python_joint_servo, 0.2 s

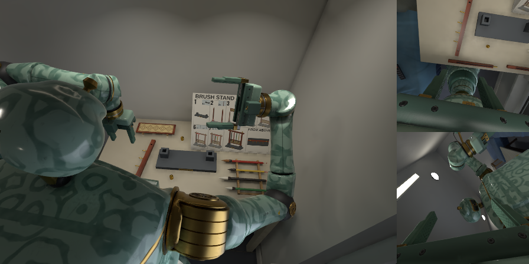R joints 40 43 2 107 -58 104 40, 352 -232 538, -34 92 20, -47 1 -88, 110. L joints 111 28 -91 123 138 -107 128, 349 73 337, 0 0 -100, 0 -100 0, 60. Torso joints 339. Base. Camera -71 -253 893, 66 10 -74, 16 -99 2
right.servo_j([0.696, 0.744, 0.038, 1.871, -1.014, 1.813, 0.692])
right.gripper.move(0.110)
left.servo_j([1.937, 0.490, -1.587, 2.144, 2.403, -1.863, 2.239])
left.gripper.move(0.060)
torso.move(0.339)
base.move(0.000, 0.000, 0.000)

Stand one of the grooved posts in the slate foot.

right.servo_j([0.526, 0.837, -0.044, 1.825, -1.114, 1.720, 0.726])
left.servo_j([1.938, 0.489, -1.588, 2.144, 2.403, -1.864, 2.241])
